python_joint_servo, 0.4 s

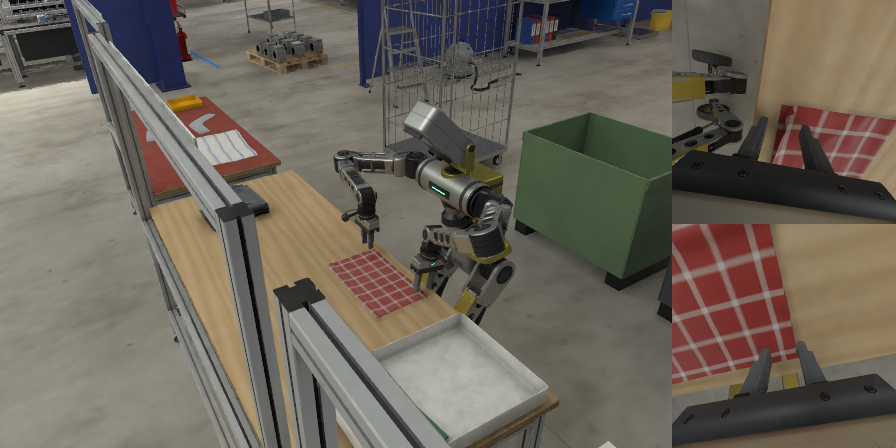R joints 88 50 -93 131 -94 87 81, 323 -158 855, 0 0 -100, -2 -100 0, 36. L joints 108 43 -125 144 -112 68 12, 287 151 826, 18 -1 -98, 98 -2 18, 44. Torso joints 337. Base. Camera 1201 1334 1977, -38 -77 -51, -88 48 -6
right.servo_j([1.529, 0.878, -1.629, 2.278, -1.649, 1.518, 1.420])
right.gripper.move(0.036)
left.servo_j([1.892, 0.755, -2.187, 2.513, -1.947, 1.183, 0.213])
left.gripper.move(0.044)
torso.move(0.337)
base.move(0.000, 0.000, 0.000)

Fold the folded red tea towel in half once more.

left.servo_j([1.910, 0.780, -2.187, 2.488, -1.878, 1.172, 0.139])
